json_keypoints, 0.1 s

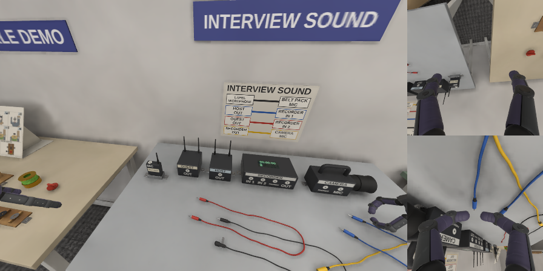R 363 -603 41, 31 39 -87, -78 62 0, 18, tips 0 -18 130, 0 17 131. L 410 420 199, 47 -17 -87, 35 94 0, 126, tips 0 75 146, 0 -74 147. Base. Head -5 32. Camera 108 -9 562, 84 -7 -53, -9 -100 0
{"right": {"points": [326.7, -649.5, 145.1, 378.2, -614.6, 40.7, 348.7, -591.1, 40.8], "thumb": [0.0, -17.7, 129.9], "index": [0.0, 16.6, 130.7]}, "left": {"points": [354.2, 441.0, 302.7, 435.5, 488.7, 198.6, 384.8, 351.7, 198.6], "thumb": [0.0, 74.6, 146.0], "index": [0.0, -74.1, 146.5]}, "base": [0.0, 0.0, 0.000], "head": [-0.087, 0.558]}

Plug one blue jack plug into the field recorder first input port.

{"right": {"points": [333.4, -641.2, 128.5, 385.1, -606.5, 24.2, 355.5, -582.9, 24.3], "thumb": [0.0, -17.8, 130.0], "index": [0.0, 16.9, 130.9]}, "left": {"points": [354.1, 440.9, 302.7, 435.5, 488.7, 198.6, 384.8, 351.6, 198.6]}, "base": [0.2, 0.1, 0.000]}
